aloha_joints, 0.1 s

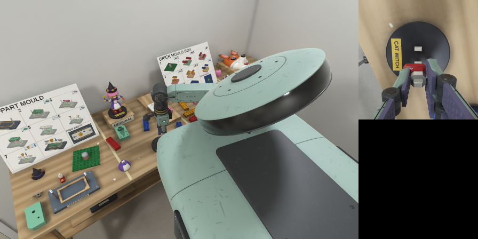R joints 57 106 -77 126 -69 90 -15, 591 59 88, 0 0 -100, 100 -8 0, 18. Torso joints 609. Base. Camera -115 249 840, 69 -27 -67, -37 -93 -1
[1.000, 1.857, -1.340, 2.198, -1.205, 1.579, -0.260, 0.15, 0.609, 0.000, 0.000, 0.000]

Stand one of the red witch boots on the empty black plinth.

[0.998, 1.844, -1.377, 2.216, -1.241, 1.558, -0.248, 0.10, 0.609, 0.000, 0.000, 0.000]
